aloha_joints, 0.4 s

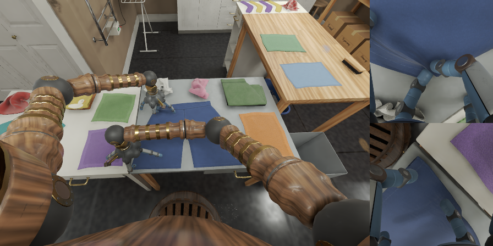R joints -16 51 -86 86 50 -91 93, 366 312 839, 1 0 -100, 99 13 1, 62, tips 0 -45 177, 145 0 159, 0 37 176, -144 0 159. L joints 41 74 -113 80 77 -66 43, 722 253 816, 0 0 -100, -100 4 0, 1, tips 0 11 175, 117 0 177, 0 -10 174, -115 0 177. Torso joints 442. Base. Head 5 58. Camera 106 10 1672, 52 4 -85, 9 -100 0
[0.707, 1.292, -1.967, 1.395, 1.342, -1.144, 0.750, 0.00, 0.000, 0.011, 0.175, 0.117, 0.000, 0.177, 0.000, -0.010, 0.174, -0.115, 0.000, 0.177, -0.285, 0.894, -1.497, 1.508, 0.879, -1.588, 1.629, 0.32, 0.000, -0.045, 0.177, 0.145, 0.000, 0.159, 0.000, 0.037, 0.176, -0.144, 0.000, 0.159, 0.442, 0.000, 0.000, 0.000, 0.087, 1.013]

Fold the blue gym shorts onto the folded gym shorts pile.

[0.706, 1.291, -1.968, 1.393, 1.340, -1.143, 0.751, 0.00, 0.000, -0.013, 0.158, 0.116, 0.000, 0.176, 0.000, 0.023, 0.147, -0.116, 0.000, 0.177, -0.285, 0.894, -1.497, 1.507, 0.879, -1.588, 1.629, 0.39, 0.000, -0.047, 0.179, 0.147, 0.000, 0.156, 0.000, 0.048, 0.179, -0.146, 0.000, 0.157, 0.442, 0.000, 0.000, 0.000, 0.085, 1.013]
